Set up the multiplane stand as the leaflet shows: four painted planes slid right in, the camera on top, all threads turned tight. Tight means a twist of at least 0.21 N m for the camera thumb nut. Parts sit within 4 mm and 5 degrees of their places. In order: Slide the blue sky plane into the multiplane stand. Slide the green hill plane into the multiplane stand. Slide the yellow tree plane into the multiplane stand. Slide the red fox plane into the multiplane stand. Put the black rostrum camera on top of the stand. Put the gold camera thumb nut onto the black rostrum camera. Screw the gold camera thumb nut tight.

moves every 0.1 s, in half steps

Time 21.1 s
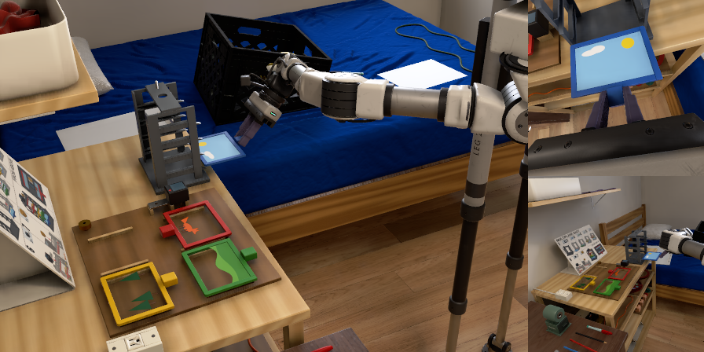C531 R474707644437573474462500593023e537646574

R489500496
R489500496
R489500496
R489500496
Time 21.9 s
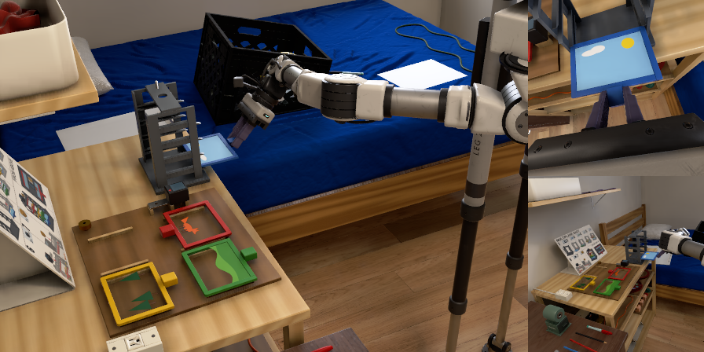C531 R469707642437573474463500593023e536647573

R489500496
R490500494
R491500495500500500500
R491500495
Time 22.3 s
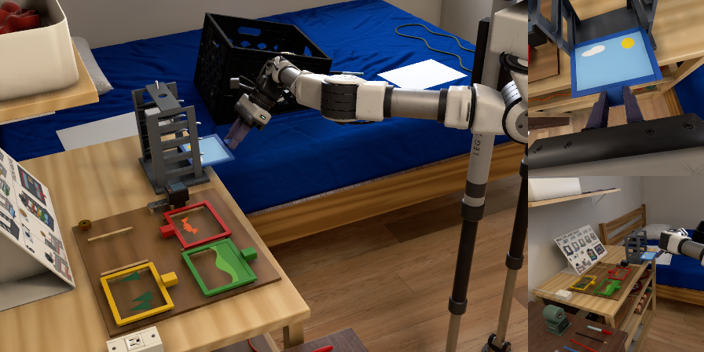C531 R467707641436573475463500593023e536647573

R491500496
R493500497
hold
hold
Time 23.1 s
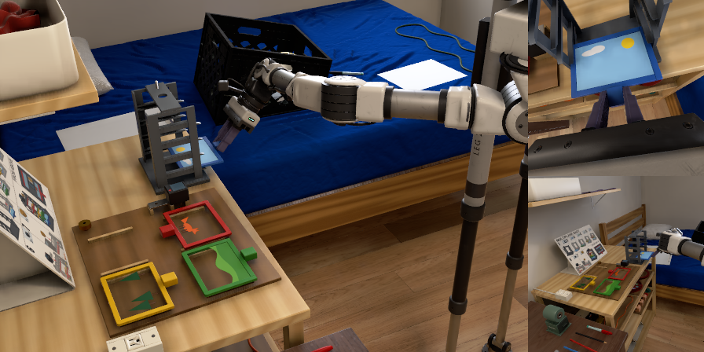C531 R459707638436573475463500593023e536648573

R444500478498498499500
R448502480
R458502482
R469500486
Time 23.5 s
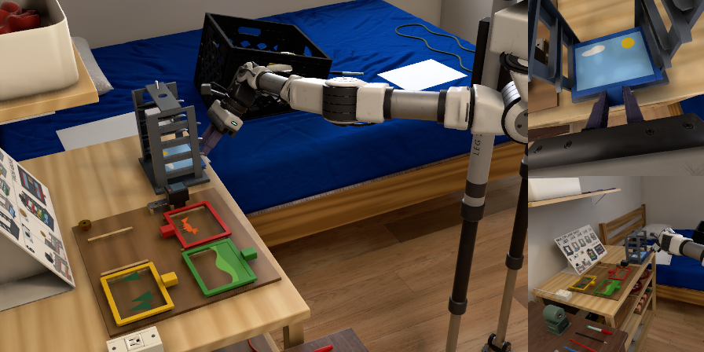C531 R448707634436573474462500593023e537650576

R478500490
R483502494501500498525
hold
hold
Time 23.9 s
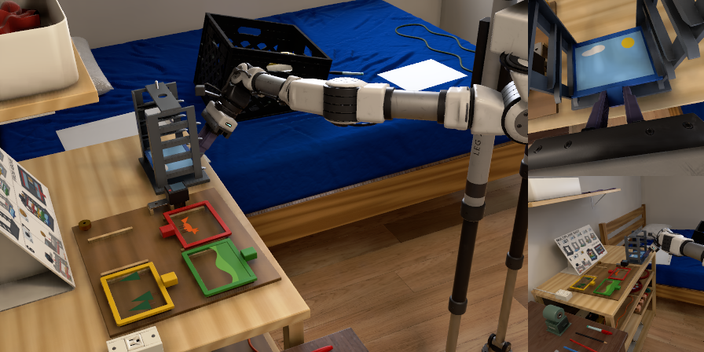C531 R446707633437573475462500593028e537651577

R499500497498500499500
hold
R500498500
hold
hold
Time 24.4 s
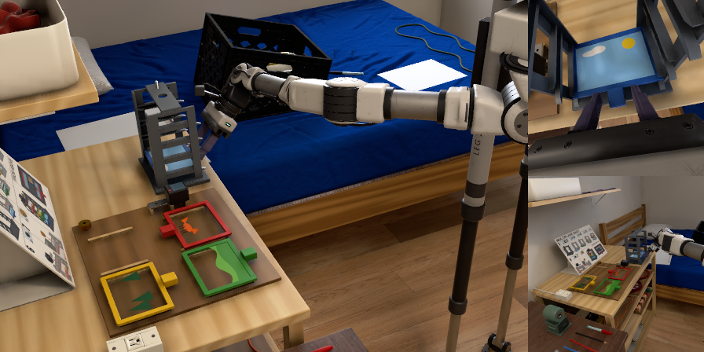C531 R446707633437573474462500593048e537651577

R515492506
R532484512
R548478508501502498500
R557478492501504496500
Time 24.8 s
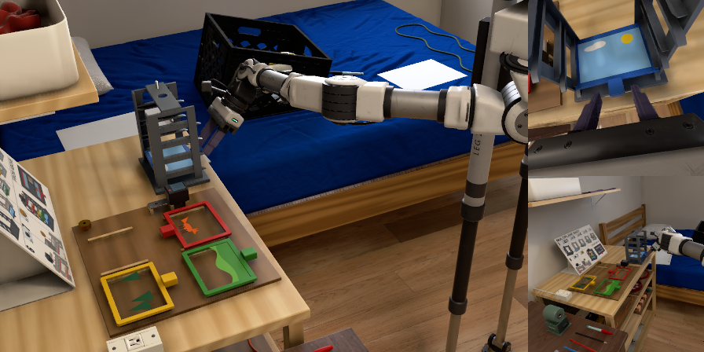C531 R452704634437573474463500593048e536648573

R557482458502506494500
R555488425502506494500
R544494401502502494500
R536498394502500494500e501472385
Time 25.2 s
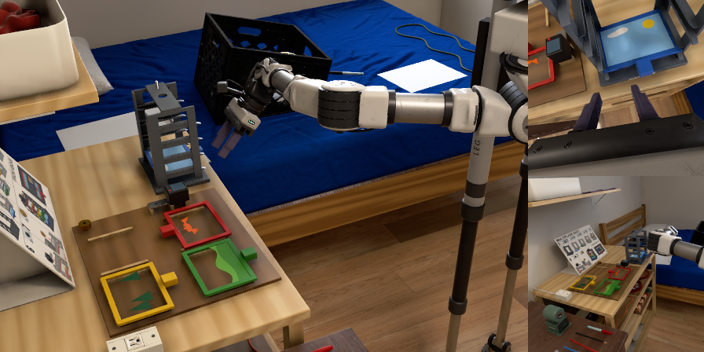C531 R463701621438575478466500594048e533642551

R531500392
R527500390
R525500390501498498500
R525500390501496498500
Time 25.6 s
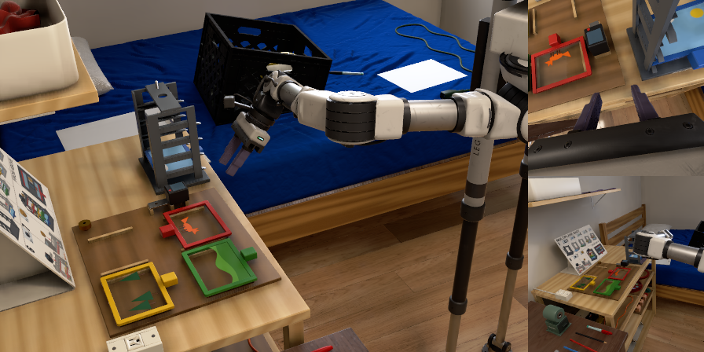C531 R469702598439576478466500594048e536637528

R525500390501494498500
R523498389500494500500
R523498389
R524498392498496499500
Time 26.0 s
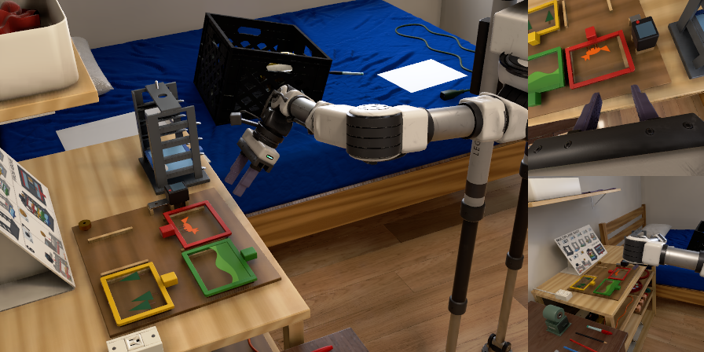C531 R474701575440577476463500593048e545635508

R524498392498494499500
R524500392500494500500e557482423
R524500392
R524500392501496498500
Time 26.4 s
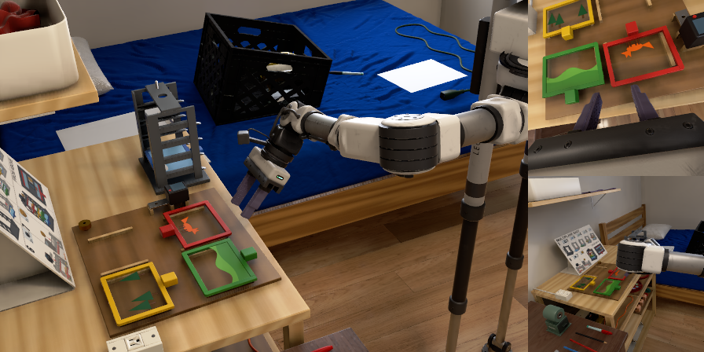C531 R479701552441576474460500592048e557631491

R522500397
R521500407
R516500431
R511500455
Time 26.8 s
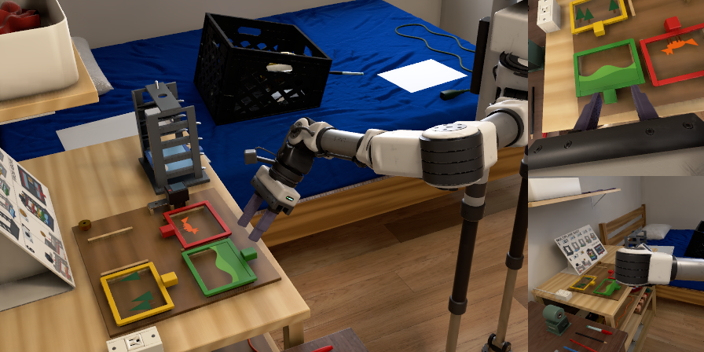C531 R483701533442577474459500591048e570630479

R506500479
hold
hold
hold
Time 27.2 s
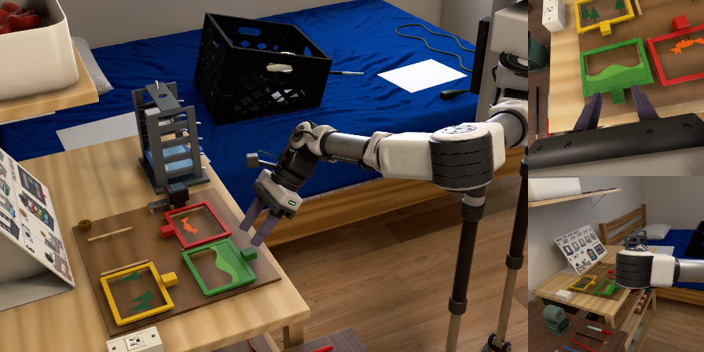C531 R484701530442577474459500591048e572630478

R496516499e494502504
R494532498
R494540498
R494540498499498502500
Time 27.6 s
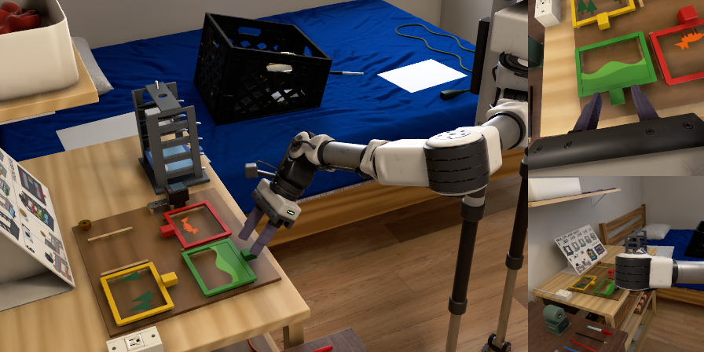C531 R483708529442577473459501591048e571632478

R494534498
R496530499
R498516499
hold
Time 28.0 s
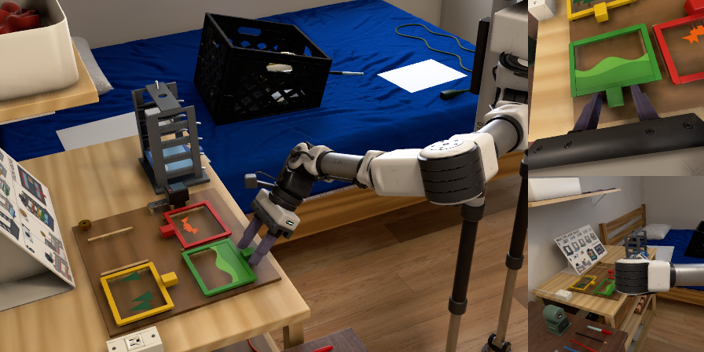C531 R482713529442576473458500591048e569637479

hold
R501500498500500500460
R501500498500500500460
R500500500500500500460
hold
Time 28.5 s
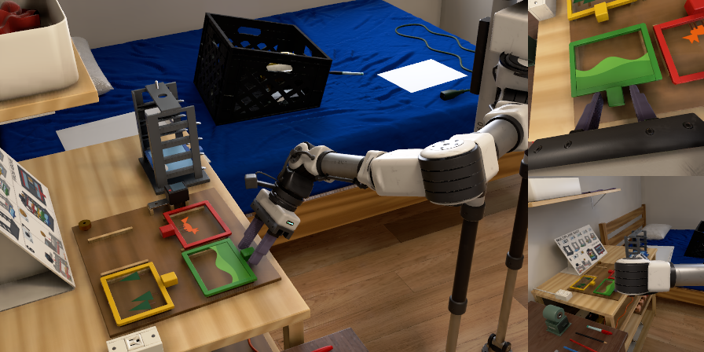C531 R482713529442576473458500591037e569637479

R500500500500500500460
R500500500500500500470
hold
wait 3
R500482500
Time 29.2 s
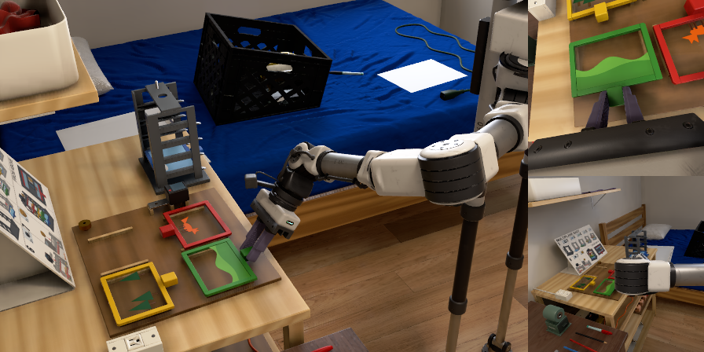C531 R482713529442576473458501591023e569637479

R501464503
R503450514
R506448534500502500500e493464512
R512454564500504500500e474470529
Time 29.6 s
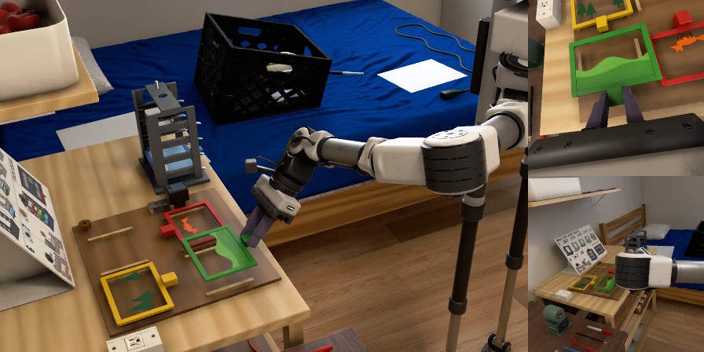C531 R483704532442577473458500591023e569631479

R518462588e459478540
R520474604499504502500e450488547
R521482607499506502500
R522490609500506500500
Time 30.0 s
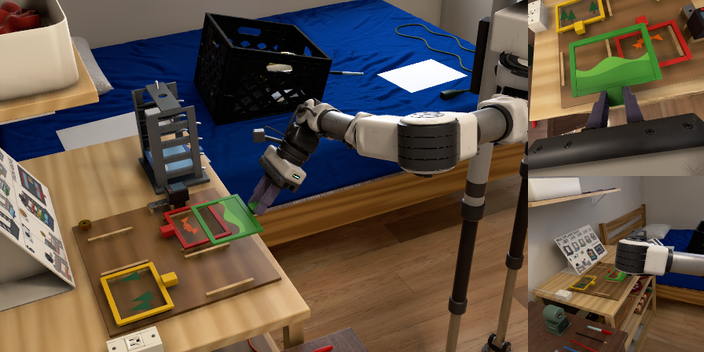C531 R487698553441576475461500592023e560628489

R523494607500506500500
R523498607
R522498609500504500500
R520498610500506500500
